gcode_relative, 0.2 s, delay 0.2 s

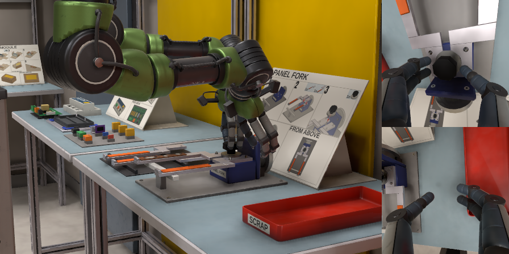R 483 -100 150, 45 13 -88, -3 -99 -17, 40, tips 0 -29 145, 12 28 147, -12 28 147. L 570 138 100, -9 -24 -97, 30 92 -26, 51, tips 0 35 146, 12 -33 147, -12 -33 146. Base. Camera -311 -1164 439, 50 85 -18, 86 -51 -1

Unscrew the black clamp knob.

T1 G91 G1 X0.0 Y0.0 Z0.0 A0.0 B0.0 C0.0 S40.1
T2 G91 G1 X0.0 Y0.0 Z0.0 A0.0 B0.0 C0.0 S21.9
T2 M100 (thumb) 0.0 -15.0 -4.5
T2 M100 (index) 0.0 9.9 -2.7
T2 M100 (middle) 0.0 10.7 -2.7
